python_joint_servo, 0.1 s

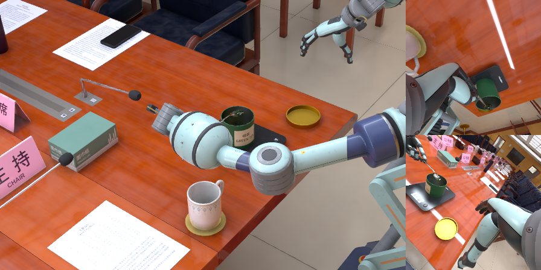R joints 100 40 -89 129 -115 81 -104, 465 -73 965, -1 0 -100, 97 26 -1, 96, tips 15 -21 117, 21 115 119, 4 116 120, -13 115 117. L joints 73 53 -71 62 121 -89 102, 595 307 889, 2 -98 -19, 15 -19 97, 0, tips 17 -41 123, 17 -52 125, 7 -45 63, -10 -44 56. Torso joints 314. Camera -331 1417 2041, 51 -59 -63, -78 -62 -5
right.servo_j([1.754, 0.702, -1.556, 2.251, -2.008, 1.420, -1.807])
right.gripper.move(0.096)
right.move_thumb(0.015, -0.021, 0.117)
right.move_index(0.021, 0.115, 0.119)
right.move_middle(0.004, 0.116, 0.120)
right.move_ring(-0.013, 0.115, 0.117)
left.servo_j([1.269, 0.931, -1.233, 1.088, 2.108, -1.552, 1.788])
left.gripper.move(0.000)
left.move_thumb(0.017, -0.041, 0.123)
left.move_index(0.017, -0.052, 0.125)
left.move_middle(0.007, -0.045, 0.063)
left.move_ring(-0.010, -0.044, 0.056)
torso.move(0.314)

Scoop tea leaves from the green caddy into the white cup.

right.servo_j([1.754, 0.704, -1.556, 2.252, -2.008, 1.420, -1.808])
right.move_thumb(0.015, -0.022, 0.118)
right.move_index(0.021, 0.116, 0.119)
left.servo_j([1.258, 0.922, -1.209, 1.027, 2.155, -1.589, 1.745])
left.move_thumb(0.020, -0.058, 0.116)
left.move_index(0.020, -0.034, 0.116)
